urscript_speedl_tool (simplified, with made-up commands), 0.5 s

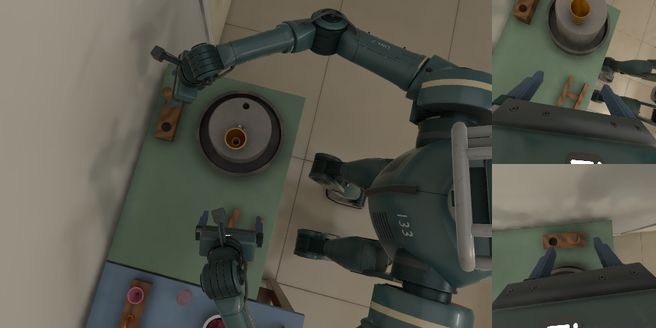R -178 908 348, -47 88 6, 13 -1 99, 72. L -27 849 12, 5 86 50, 99 0 -11, 110. Base. Camera 1796, 1 99 16, 100 -1 0

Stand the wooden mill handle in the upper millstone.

right: speedl(in_tool([0.000, 0.000, 0.034, -0.01, -0.02, 0.01]), a=5)
right: rq_move(125)
left: speedl(in_tool([0.000, 0.000, 0.000, 0.00, 0.00, 0.00]), a=5)
left: rq_move(0)
set_base([0.000, 0.000, 0.000])
